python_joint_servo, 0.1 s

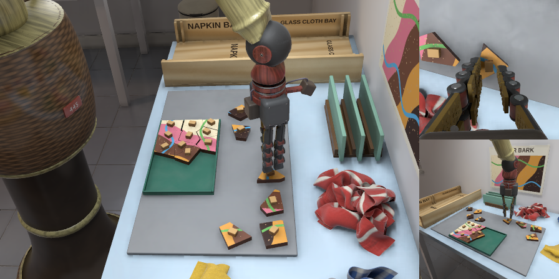R joints -5 46 30 71 0 33 143, 684 63 68, 0 0 -100, -68 73 0, 22. Torso joints 372. Camera 970 -654 768, -40 66 -64, 89 45 -9
arm.servo_j([-0.094, 0.805, 0.519, 1.238, 0.003, 0.570, 2.488])
arm.gripper.move(0.022)
torso.move(0.372)

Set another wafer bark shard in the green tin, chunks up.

arm.servo_j([-0.096, 0.813, 0.519, 1.233, 0.003, 0.567, 2.488])
